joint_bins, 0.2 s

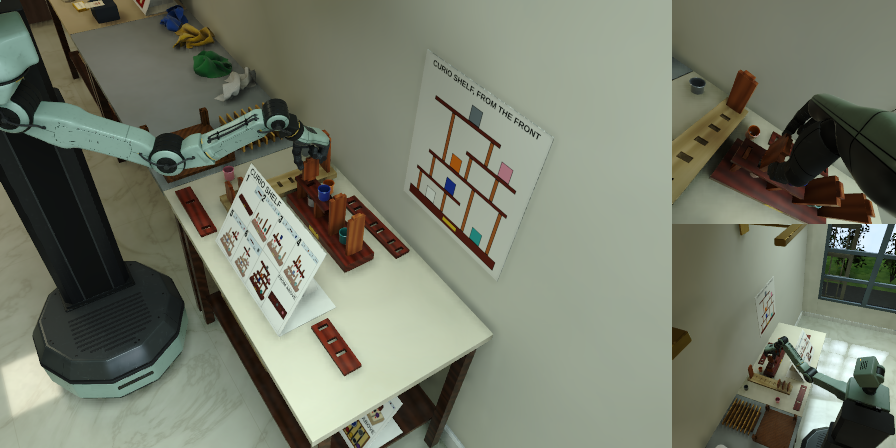R joints -62 60 60 15 -86 -23, 383 729 988, 0 -1 -100, 2 100 -1, 32, tips 20 21 148, 20 90 150, 8 54 76, -14 52 67. Torso joints 543. Base. Camera 1557 41 2111, -58 39 -72, 53 85 4

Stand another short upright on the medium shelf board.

129 128 124 131 130 124 37 128 128 128 128 128 128 128 128 128 128 128 128 128 128 128 128
